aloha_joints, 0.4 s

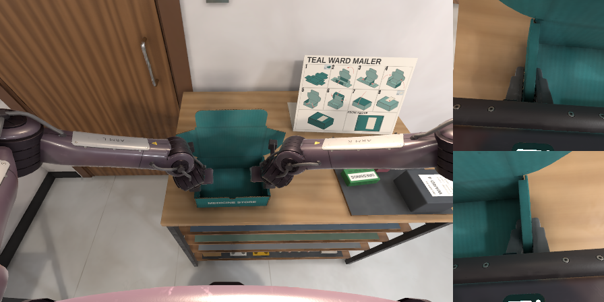R joints 81 35 -118 99 -41 -37 -36, 519 -131 28, 47 1 -88, 3 -100 0, 9. L joints 80 28 -117 97 -47 -38 -25, 507 98 26, 46 1 -89, 4 -100 1, 13. Torso joints 844. Base. Head 0 53. Camera 126 0 688, 61 0 -80, 0 -100 0
[1.395, 0.488, -2.038, 1.698, -0.829, -0.665, -0.438, 0.12, 1.405, 0.604, -2.055, 1.722, -0.721, -0.638, -0.637, 0.08, 0.844, 0.000, 0.000, 0.000, -0.001, 0.919]

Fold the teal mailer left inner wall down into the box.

[1.395, 0.491, -2.053, 1.725, -0.806, -0.739, -0.427, 0.00, 1.403, 0.613, -2.079, 1.746, -0.659, -0.694, -0.662, 0.00, 0.843, 0.000, 0.000, 0.000, -0.003, 0.918]
